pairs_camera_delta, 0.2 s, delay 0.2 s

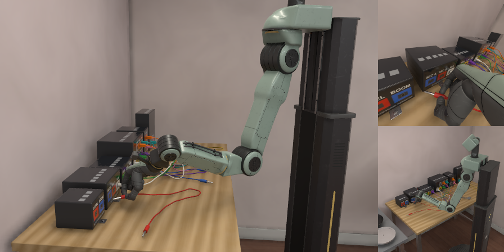R -224 256 1144, -37 93 0, -47 -19 86, 0, tips 22 41 128, 25 67 131, 8 53 78, -13 50 68. Base. Camera 525, 1 -98 -20

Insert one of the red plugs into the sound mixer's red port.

position x=+11 y=-4 z=+12 rotation rx=+3.3 ry=+8.1 rz=+3.5 grip=+1 thumb thumb_x=+1 thumb_y=+5 thumb_z=-2 index index_x=+1 index_y=-6 index_z=-3 middle middle_x=+0 middle_y=+1 middle_z=-1 ring ring_x=+0 ring_y=+1 ring_z=-1 | base forward=+0 left=+0 turn_left=+0.0
